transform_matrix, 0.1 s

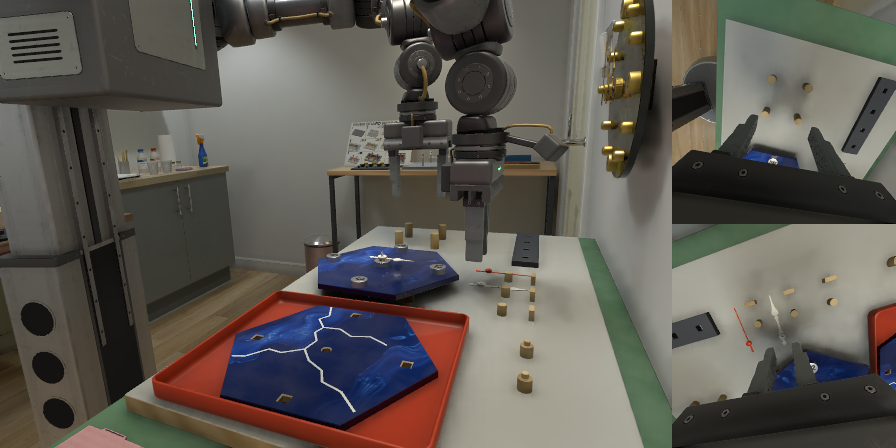R 588 -116 69, 0 0 -100, -34 -94 0, 23. L 521 87 119, 0 0 -100, 96 -29 0, 70. Base. Camera 489 -671 234, -15 96 -22, 99 15 -5
right matrix: 0.939 -0.345 -0.004 0.588 -0.345 -0.939 0.000 -0.116 -0.004 0.001 -1.000 0.069; gripper: 0.023
left matrix: 0.292 0.957 0.005 0.521 0.957 -0.292 0.000 0.087 0.002 0.004 -1.000 0.119; gripper: 0.070
base: 0.000 0.000 0.000

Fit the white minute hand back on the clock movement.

right matrix: 0.939 -0.344 0.002 0.594 -0.344 -0.939 0.000 -0.116 0.001 -0.001 -1.000 0.046
left matrix: 0.292 0.956 0.004 0.521 0.956 -0.292 0.001 0.087 0.002 0.004 -1.000 0.119
